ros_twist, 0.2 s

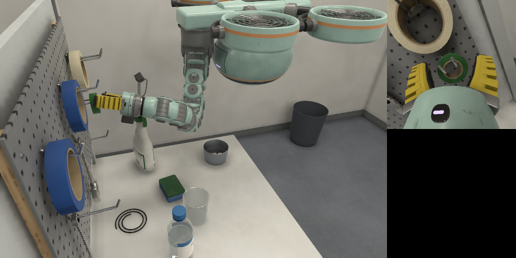R 632 283 349, 95 -26 20, -17 -91 -39, 72. Camera 575 1078 736, -23 -80 -55, -96 28 0

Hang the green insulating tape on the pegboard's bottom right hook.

twist: {linear: {x: 0.000, y: 0.000, z: 0.000}, angular: {x: 0.00, y: 0.00, z: 0.00}}
gripper: {position: 0.087}
